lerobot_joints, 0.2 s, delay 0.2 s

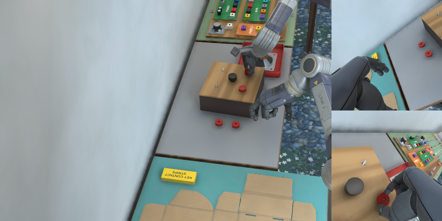R joints 23 90 -96 94 63 -110 132, 489 -154 98, -1 0 -100, 43 -90 -1, 11, tips 16 30 124, 15 66 125, 7 45 63, -10 43 56, -22 41 51. L joints 58 81 -67 131 63 -98 62, 401 185 191, 0 0 -100, -100 0 0, 84, tips 15 3 125, 24 -96 125, 7 -96 125, -10 -40 66, -21 -39 59. Torso joints 519. Base. Camera 424 1342 1288, 19 -71 -67, -98 -17 -10
{"right_j1.pos": 23.4, "right_j2.pos": 89.6, "right_j3.pos": -96.3, "right_j4.pos": 94.4, "right_j5.pos": 62.8, "right_j6.pos": -109.7, "right_j7.pos": 132.4, "right_grip.pos": 11, "right_thumb_x.pos": 15.8, "right_thumb_y.pos": 29.7, "right_thumb_z.pos": 124.5, "right_index_x.pos": 15.1, "right_index_y.pos": 65.8, "right_index_z.pos": 125.0, "right_middle_x.pos": 6.7, "right_middle_y.pos": 45.0, "right_middle_z.pos": 62.8, "right_ring_x.pos": -10.1, "right_ring_y.pos": 42.7, "right_ring_z.pos": 56.0, "right_little_x.pos": -21.8, "right_little_y.pos": 41.4, "right_little_z.pos": 51.3, "left_j1.pos": 57.9, "left_j2.pos": 80.9, "left_j3.pos": -67.4, "left_j4.pos": 130.5, "left_j5.pos": 62.6, "left_j6.pos": -98.3, "left_j7.pos": 62.4, "left_grip.pos": 87, "left_thumb_x.pos": 15.0, "left_thumb_y.pos": 2.6, "left_thumb_z.pos": 124.6, "left_index_x.pos": 23.9, "left_index_y.pos": -95.8, "left_index_z.pos": 125.5, "left_middle_x.pos": 6.9, "left_middle_y.pos": -96.2, "left_middle_z.pos": 124.9, "left_ring_x.pos": -10.2, "left_ring_y.pos": -39.8, "left_ring_z.pos": 66.4, "left_little_x.pos": -21.3, "left_little_y.pos": -39.4, "left_little_z.pos": 59.5, "t1.pos": 519.1, "forward.pos": 0.0, "left.pos": 0.0, "turn_left.pos": 0.0}

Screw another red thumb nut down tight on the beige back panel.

{"right_j1.pos": 33.7, "right_j2.pos": 93.6, "right_j3.pos": -100.2, "right_j4.pos": 106.5, "right_j5.pos": 55.1, "right_j6.pos": -90.1, "right_j7.pos": 108.5, "right_grip.pos": 16, "right_thumb_x.pos": 15.5, "right_thumb_y.pos": 26.3, "right_thumb_z.pos": 124.5, "right_index_x.pos": 14.8, "right_index_y.pos": 69.1, "right_index_z.pos": 125.1, "right_middle_x.pos": 6.7, "right_middle_y.pos": 45.0, "right_middle_z.pos": 62.7, "right_ring_x.pos": -10.6, "right_ring_y.pos": 42.2, "right_ring_z.pos": 56.5, "right_little_x.pos": -21.2, "right_little_y.pos": 41.0, "right_little_z.pos": 51.6, "left_j1.pos": 57.9, "left_j2.pos": 80.8, "left_j3.pos": -67.6, "left_j4.pos": 130.6, "left_j5.pos": 62.3, "left_j6.pos": -98.2, "left_j7.pos": 62.4, "left_grip.pos": 87, "left_thumb_x.pos": 15.1, "left_thumb_y.pos": 2.9, "left_thumb_z.pos": 124.4, "left_index_x.pos": 23.9, "left_index_y.pos": -95.7, "left_index_z.pos": 125.4, "left_middle_x.pos": 6.9, "left_middle_y.pos": -96.4, "left_middle_z.pos": 124.9, "left_ring_x.pos": -10.3, "left_ring_y.pos": -39.8, "left_ring_z.pos": 66.5, "left_little_x.pos": -21.0, "left_little_y.pos": -39.4, "left_little_z.pos": 59.5, "t1.pos": 520.4, "forward.pos": -0.1, "left.pos": 0.0, "turn_left.pos": 0.0}
